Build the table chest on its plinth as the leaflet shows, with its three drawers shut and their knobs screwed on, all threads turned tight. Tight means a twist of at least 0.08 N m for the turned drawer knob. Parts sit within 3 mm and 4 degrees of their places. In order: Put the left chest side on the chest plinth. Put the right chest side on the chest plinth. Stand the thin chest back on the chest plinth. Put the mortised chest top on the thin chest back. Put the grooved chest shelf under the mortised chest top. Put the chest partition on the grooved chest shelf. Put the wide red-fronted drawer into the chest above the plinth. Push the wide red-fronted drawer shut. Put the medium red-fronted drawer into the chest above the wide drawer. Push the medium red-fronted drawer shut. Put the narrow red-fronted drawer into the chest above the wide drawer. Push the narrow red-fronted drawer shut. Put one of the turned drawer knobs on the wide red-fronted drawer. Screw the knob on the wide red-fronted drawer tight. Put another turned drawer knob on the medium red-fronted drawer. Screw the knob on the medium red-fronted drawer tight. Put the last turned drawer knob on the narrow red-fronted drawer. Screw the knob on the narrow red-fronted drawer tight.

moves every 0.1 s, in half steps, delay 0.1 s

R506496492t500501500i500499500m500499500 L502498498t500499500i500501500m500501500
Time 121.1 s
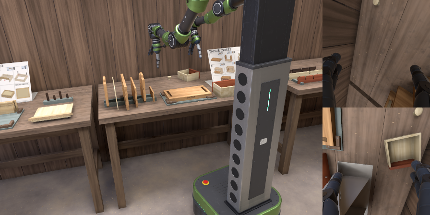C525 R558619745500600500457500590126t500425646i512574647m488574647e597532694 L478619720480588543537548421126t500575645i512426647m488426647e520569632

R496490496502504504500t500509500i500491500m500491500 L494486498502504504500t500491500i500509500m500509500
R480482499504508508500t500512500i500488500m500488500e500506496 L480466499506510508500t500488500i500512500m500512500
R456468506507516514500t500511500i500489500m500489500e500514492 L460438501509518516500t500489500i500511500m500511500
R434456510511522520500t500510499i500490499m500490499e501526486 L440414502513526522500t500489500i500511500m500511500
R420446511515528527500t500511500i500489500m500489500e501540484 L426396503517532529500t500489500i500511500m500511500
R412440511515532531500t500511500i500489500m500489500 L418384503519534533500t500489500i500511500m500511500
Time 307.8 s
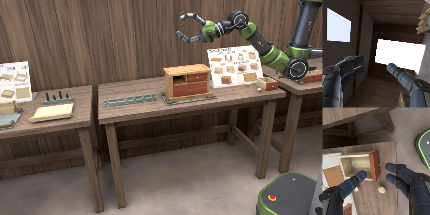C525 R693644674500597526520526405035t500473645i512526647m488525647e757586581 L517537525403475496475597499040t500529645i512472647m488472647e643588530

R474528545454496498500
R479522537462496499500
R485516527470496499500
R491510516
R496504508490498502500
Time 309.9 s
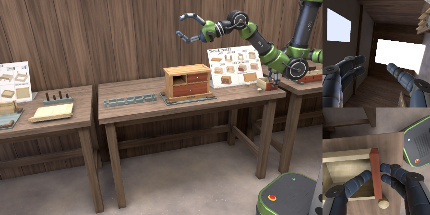C525 R688663680500600500522500403016t500483645i512515647m488515647e742589595 L517537525403475496475597499040t500529645i512472647m488472647e643588530

Ri500497500m500495500
Rt500503499i500497499m500498499
Rt500514493i500487494m500489495
Rt500525486i500479490m500480490
R502496500t500529482i500475487m500476488
R502476498502500500500t500528483
R500454496504502500500
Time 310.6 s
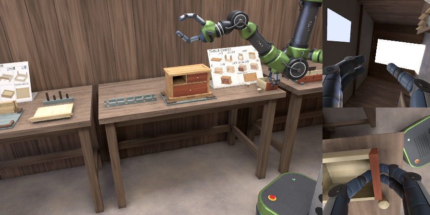C525 R688662680500600500522500403008t500487644i512512646m488512646e742589595 L517537525403475496475597499040t500529645i512472647m488472647e643588530

R499428486504504500500t500527484m500476488
R495412470502506500500
R490420436498510498500
R483436403492514496500
R478454381490518496500
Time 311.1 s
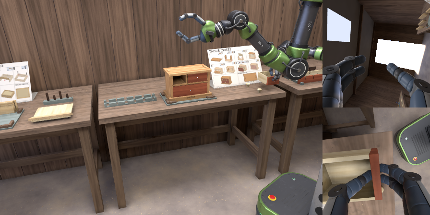C525 R687649673501600500518500402008t500487644i512512646m488512646e747588591 L517537525403474496475597499040t500529645i512472647m488472647e643588530

R477462371488520496500
R477468371488520496500
R478470377488518494500
R482476395490516496500
R485480419492512496500
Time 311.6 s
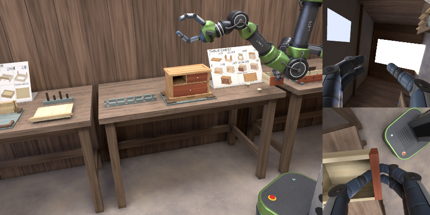C525 R682642649504600493506493400008t500488644i512512646m488512646e754587589 L517537525403475496475597499040t500529645i512472647m488472647e643588530

R492488448494508498500
hold
hold
R502498496
hold
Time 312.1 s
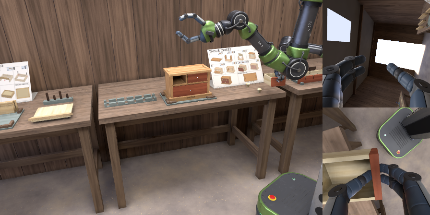C525 R681641643504599490502490401008t500488644i512512646m488512646e755587590 L517537525403475496475597499040t500529645i512472647m488472647e643588530

hold
B502502502
B506508508
B513517517
B520527526
B526536533
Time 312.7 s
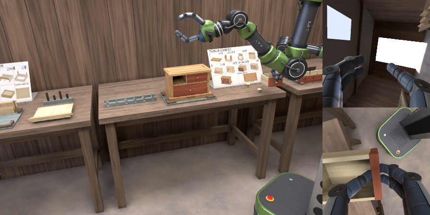C525 R670641642504599490507490401008t500488644i512512646m488512646e745587592 L513536517404474492474597498040t500529645i512472647m488472647e636588527

B530543540
B534549546
B537554551
B539556553
B540557554
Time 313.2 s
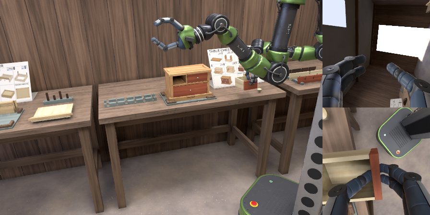C525 R623641631506599491523490403008t500488644i512512646m488512646e706587595 L488537482406475476475597494040t500529645i512472647m488472647e609588513

B539556553
B537554551
B534549547
Rt500526485i500475487 B531544542
B526536535
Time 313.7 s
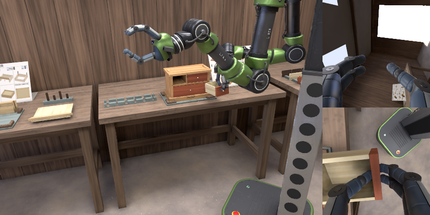C525 R577641611508599493540490409008t500487644i512512646m488512646e666587591 L470537440412475460477597490040t500529645i512472647m488472647e585588493

B520528527
B514519518
B507510509
hold
hold
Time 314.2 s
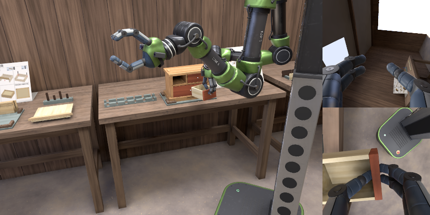C525 R563641603509599493545490411008t500487644i512512646m488512646e653587588 L466537426414475455478597488040t500529645i512472647m488472647e577588486

hold
hold
hold
hold
hold
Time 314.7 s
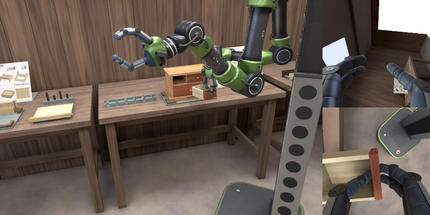C525 R563641604508599493545490411008t500487644i512512646m488512646e653587588 L466537427414475455478597488040t500529645i512472647m488472647e577588486

hold
hold
R486492503502504502500
R462486505504508504500
R430476509506516506500
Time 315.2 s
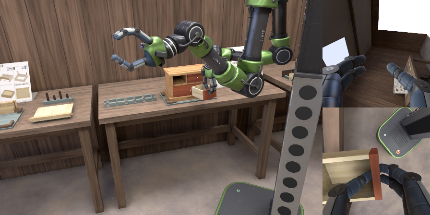C525 R561640604507599493544491410008t500487644i512512646m488512646e651588588 L467537427414474455477597488040t500529645i512472647m488472647e577588486

R406468511510520506500
R389462514510526508500
R381460514512526508500m500475487
R383458516512526510500
R391460518512524508500
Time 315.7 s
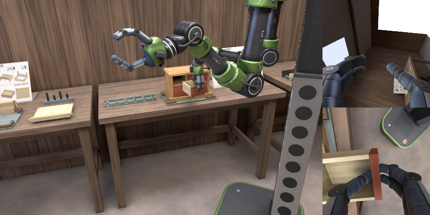C525 R541634606502600499530498405008t500487644i512512646m488512646e631589589 L466537427414475455478597488040t500529645i512472647m488472647e577588485

R419470525508518506500
R447480532506512504500
R473490529
hold
hold
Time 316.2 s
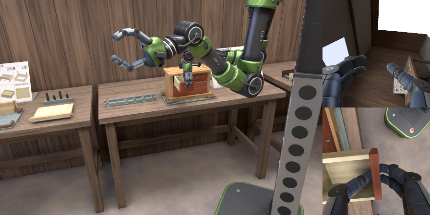C525 R529631611500600502522502402008t500487644i512512646m488512646e619587589 L466537426414475455478597488040t500529645i512472647m488472647e577588486

R502498502500500502500
hold
hold
R500500512496500500500
R497502522492500500500
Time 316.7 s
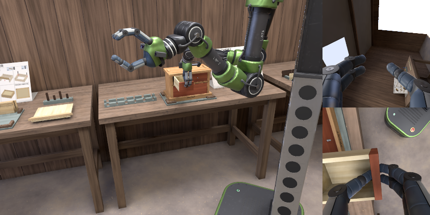C525 R529631612499600502522502402008t500487644i512512646m488512646e619587589 L466537426414475455478597488040t500529645i512472647m488472647e577588486

R495502528
R495500526
R497498522
R499498518
R502498512
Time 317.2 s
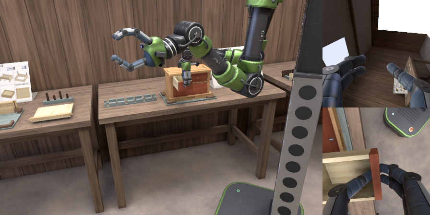C525 R528631616499600498522498402008t500487644i512512646m488512646e618587591 L466537427414475455478597488040t500529645i512472647m488472647e577588486

hold
R502498504
hold
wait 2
R499498518
R495498534500498498500
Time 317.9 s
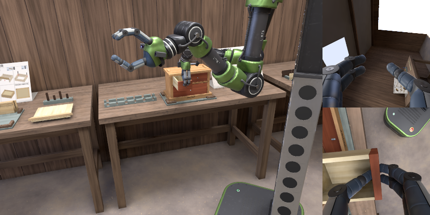C525 R528631617499600498522499402008t500487644i512512646m488512646e617587591 L466537427414475455478597488040t500529645i512472647m488472647e577588486

R490498554t500526486
R488498562
R488498562
R490500554t500520491i500480491m500481491
R495500538t500507497i500493497m500493497
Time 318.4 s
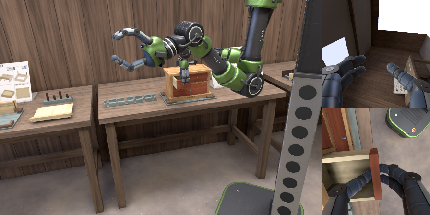C525 R526631627501600498523498403008t500487644i512512646m488512646e613586594 L466537427414475455478597488040t500529645i512472647m488472647e577588486

R497498522t500499500i500501500m500501500
Rt500498500i500502500m500502500
Rt500497500i500503500m500503500
Rt500497500i500504500m500504500
Rt500493500i500507500m500507500
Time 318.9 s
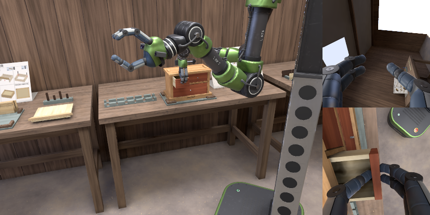C525 R525631630500600498523498403014t500484645i512515646m488515646e612586594 L466537426414475455477597488040t500529645i512472647m488472647e577588486

Rt500495500
Rt500496501
R504496500
R504476500
R504454498502500500500t500504500i500496500m500496500
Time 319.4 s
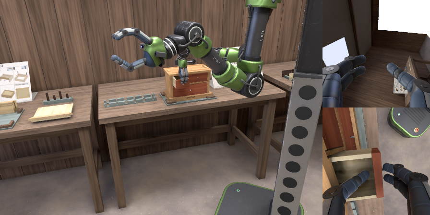C525 R525631630500600499522498403027t500478645i512521647m488521646e612586594 L466537427414475455478597488040t500529645i512472647m488472647e577588486

R504440492512500502500t500505500i500495500
R507440484522500503500t500505500m500496500
R509458474536500503500t500505500i500495500m500496500
R509476468544500504500t500505500i500495500m500496500
R509492462548500504500t500505500i500495500m500496500
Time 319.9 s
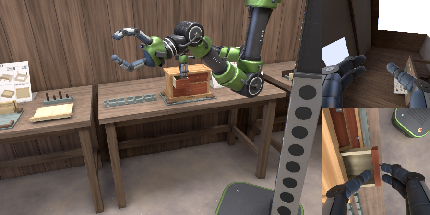C525 R526622628499599510522510403015t500484646i512516647m488517646e614586592 L466537427414475455477597488040t500529645i512472647m488472647e577588486

R509502460550500504500t500505500i500495500m500496500
R511510460550500506500t500505500i500495500m500496500
R513514460552502508500t500505500i500495500m500496500
R515520465552502512500t500505500i500495500m500495500
R517524469550500514500t500504500i500495500m500495500
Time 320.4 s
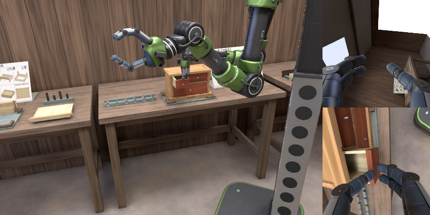C525 R527623622496591542521542412002t500491646i512509647m488511646e619587587 L466537426414475455478597488040t500529645i512472647m488472647e577588486

R521528475549500516500t500503500i500496500m500495500
R523534481549498516500m500495500
R524540491549496516500t500508496i500494497m500495497
R524544499547496516500t500516492i500487494m500489495
R524546509547494516500t500521487i500482491m500485492
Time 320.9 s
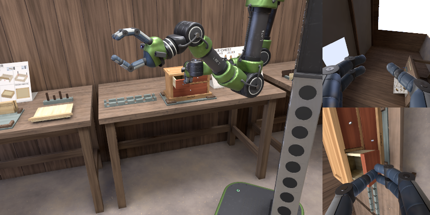C525 R530628618488571569516570431000t500496645i512504646m488505646e623588586 L466537426414475455478597488040t500529645i512472647m488472647e577588486

R521546517544494514500t500521487i500482491m500484492
R515536529534494511500t500512493i500489495m500491496
R507524538522496507500t500506497i500494497m500495498
R498512548t500500499i500499499m500501500
R492504554t500498501i500501500m500502501
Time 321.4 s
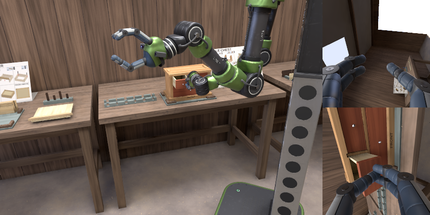C525 R533635623481551584512586450000t500498644i512503646m488503645e623588586 L466537426414475455478597488040t500529645i512472647m488472647e577588486

R490500560t500499500
R488498564
R488498566
R488500568
R490500562
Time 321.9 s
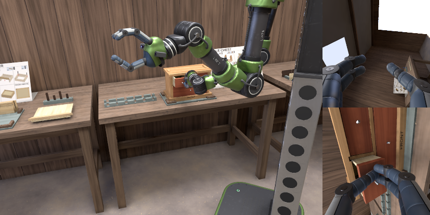C525 R530635634481551584512586451000t500496644i512504646m488505646e622588587 L466537426414475455477597488040t500529645i512472647m488472647e577588486

R492500554
R494498542
R497498532
R497498524
R497500518
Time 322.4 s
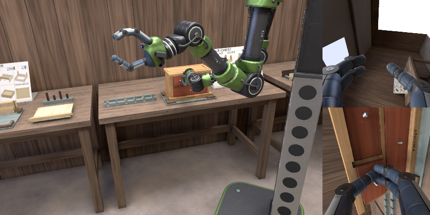C525 R528635643481551584512586451000t500496644i512504646m488505646e620587589 L466537426414475455478597488040t500529645i512472647m488472647e577588486

R500500512
Rm500499500
hold
hold
R509496482500502500500
R513490458500504502500
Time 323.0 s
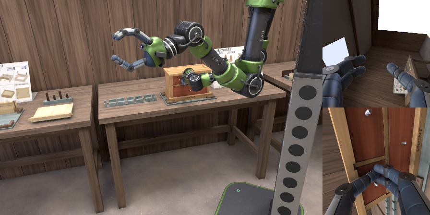C525 R528636645481551584512586451000t500497644i512504646m488505646e620587589 L466537426414475455478597488040t500529645i512472647m488472647e577588486

R525474429498514502500t500493501i500506501m500505500
R533454411494524502500t500482502i500517501m500516501
R537438413488534500500t500476502i500520501m500522501
R539430425482540497500t500479500i500520500m500519500
R534432449476542493500m500512500
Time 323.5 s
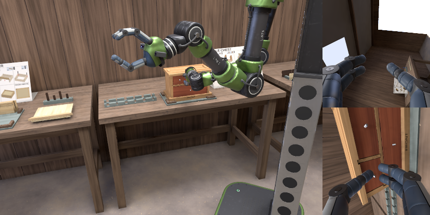C525 R533629631490553584505585447024t500478646i512519647m488520647e620587586 L466537426414475455477597488040t500529645i512472647m488472647e577588486

R529438473472542489500t500495500
R520444499469536485500t500499500
R511446518465532483500
R501448538461522479500t500501500i500499500
R494450554459514477500i500499500
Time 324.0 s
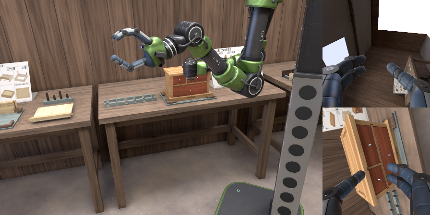C525 R537618628515568572496573432041t500470645i512529647m488528647e613586586 L466537426414475455478597488040t500529645i512472647m488472647e577588486

R488454568459502475500
R485458576459492477500
R487464580459484479500
R495472580459480483500
R501476578460478487500
